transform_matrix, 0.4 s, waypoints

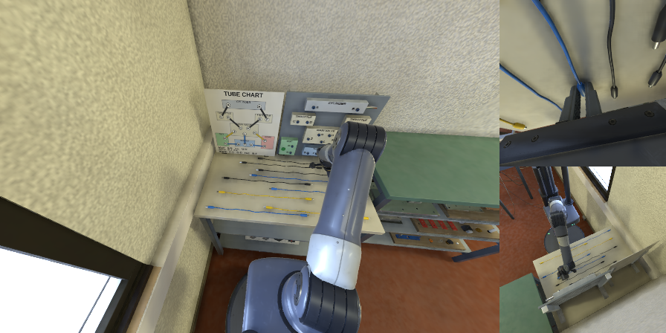R 588 -229 775, 0 -49 -87, 100 -1 0, 11. Camera 20 162 1486, 66 7 -75, 11 -99 0
matrix: 0.004 1.000 -0.005 0.588 0.870 -0.006 -0.492 -0.229 -0.492 -0.002 -0.870 0.775; gripper: 0.011

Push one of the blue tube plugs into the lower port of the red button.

matrix: -0.008 1.000 0.001 0.588 0.867 0.008 -0.498 -0.230 -0.498 -0.003 -0.867 0.791; gripper: 0.000
